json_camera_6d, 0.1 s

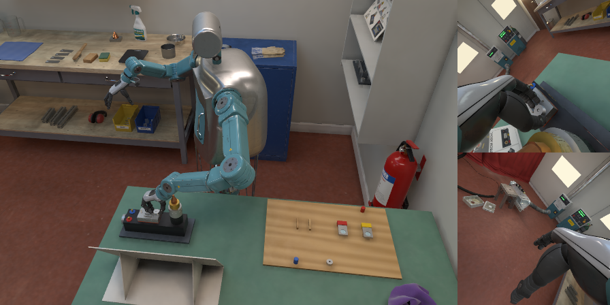R -552 -242 1930, 1 77 64, -97 17 -19, 96, tips 15 -12 123, 21 106 124, 4 106 125. L -296 236 1548, 2 77 64, 96 17 -23, 27, tips 16 -25 124, 23 -68 126, 6 -67 125. Base. Camera 1283, -1 -77 -64
{"right": {"position": [-0.552, -0.242, 1.930], "rotation": [0.253, 0.614, -0.748, -0.967, 0.172, -0.187], "gripper": 0.096, "thumb": [0.015, -0.012, 0.123], "index": [0.021, 0.106, 0.124], "middle": [0.004, 0.106, 0.125]}, "left": {"position": [-0.296, 0.236, 1.548], "rotation": [0.290, -0.614, 0.734, 0.957, 0.173, -0.234], "gripper": 0.027, "thumb": [0.016, -0.025, 0.124], "index": [0.023, -0.068, 0.126], "middle": [0.006, -0.067, 0.125]}, "base": [0.000, 0.000, 0.000]}

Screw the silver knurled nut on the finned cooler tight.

{"right": {"position": [-0.552, -0.242, 1.930], "rotation": [0.253, 0.614, -0.748, -0.967, 0.172, -0.187], "gripper": 0.096, "thumb": [0.015, -0.012, 0.123], "index": [0.021, 0.106, 0.124], "middle": [0.004, 0.106, 0.125]}, "left": {"position": [-0.296, 0.236, 1.548], "rotation": [0.333, -0.606, 0.722, 0.943, 0.200, -0.266], "gripper": 0.018, "thumb": [0.016, -0.029, 0.124], "index": [0.023, -0.062, 0.125], "middle": [0.006, -0.062, 0.125]}, "base": [0.000, 0.000, 0.000]}
